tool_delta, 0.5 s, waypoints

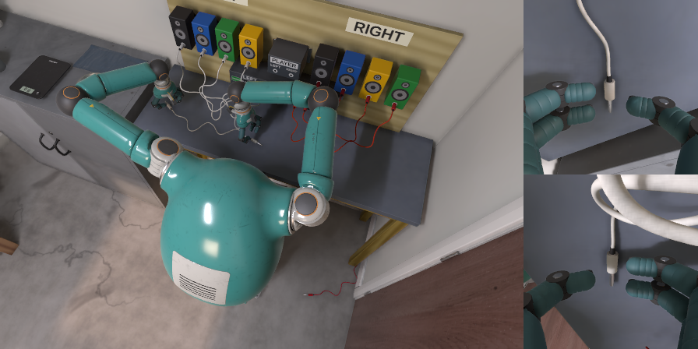R -35 1078 737, 17 98 -9, 49 -1 87, 27, tips 0 -22 130, 12 21 131, -12 21 131. L -385 1075 892, -11 98 16, -84 -1 -55, 27, tips 0 22 129, 12 -21 131, -12 -21 131. Base. Camera 1978, 1 89 46, 100 -1 0

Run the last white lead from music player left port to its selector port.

R506506505502501506499t500500500i500500500m500500500 L504495507500500500500t500500501i500500500m500499500 B500500500
